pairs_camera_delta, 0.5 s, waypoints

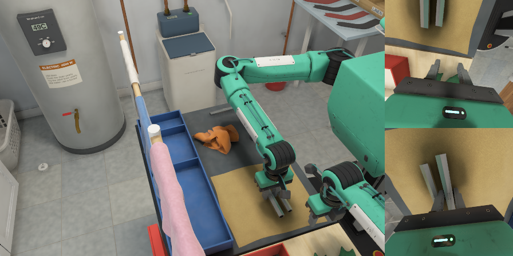R 261 224 1037, 5 69 72, -96 24 -17, 25. L 376 269 902, 4 69 72, 96 -23 17, 45. Base. Camera 923, -5 -70 -71

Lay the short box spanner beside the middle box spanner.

R: position x=-5 y=-35 z=-18 rotation rx=+0.1 ry=+1.4 rz=+1.4 | L: position x=+0 y=+0 z=+0 rotation rx=-0.1 ry=+0.0 rz=+0.0 | base forward=+0 left=+0 turn_left=+0.0
